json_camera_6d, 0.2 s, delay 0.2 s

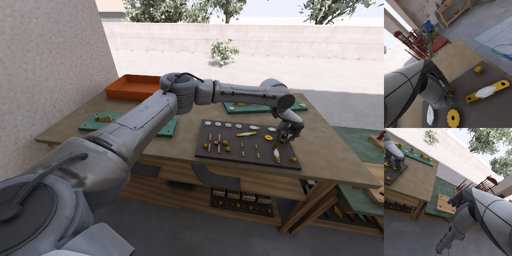R 612 126 207, 0 78 63, 49 -55 68, 104, tips 9 -10 133, 25 112 135, 7 113 135, -11 113 131. L 391 47 650, 0 78 63, -99 -11 13, 11, tips 15 -31 134, 16 -69 135, 7 -47 81, -11 -44 72. Base. Head 29 39. Camera 484, 0 -78 -63
{"right": {"position": [0.612, 0.126, 0.207], "rotation": [-0.871, -0.308, 0.383, 0.492, -0.545, 0.679], "gripper": 0.104, "thumb": [0.009, -0.010, 0.133], "index": [0.025, 0.112, 0.135], "middle": [0.007, 0.113, 0.135], "ring": [-0.011, 0.113, 0.131]}, "left": {"position": [0.391, 0.047, 0.650], "rotation": [-0.167, 0.618, -0.769, -0.986, -0.105, 0.130], "gripper": 0.011, "thumb": [0.015, -0.031, 0.134], "index": [0.016, -0.069, 0.135], "middle": [0.007, -0.047, 0.081], "ring": [-0.011, -0.044, 0.072]}, "base": [0.000, 0.000, 0.000], "head": [0.513, 0.674]}

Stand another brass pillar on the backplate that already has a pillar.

{"right": {"position": [0.612, 0.127, 0.206], "rotation": [-0.871, -0.307, 0.384, 0.492, -0.545, 0.679], "gripper": 0.104, "thumb": [0.009, -0.010, 0.133], "index": [0.025, 0.112, 0.135], "middle": [0.007, 0.113, 0.135], "ring": [-0.011, 0.113, 0.131]}, "left": {"position": [0.391, 0.051, 0.653], "rotation": [-0.167, 0.618, -0.768, -0.986, -0.104, 0.130], "gripper": 0.011, "thumb": [0.015, -0.031, 0.134], "index": [0.016, -0.070, 0.135], "middle": [0.007, -0.047, 0.081], "ring": [-0.011, -0.044, 0.072]}, "base": [0.000, 0.000, 0.000], "head": [0.511, 0.675]}
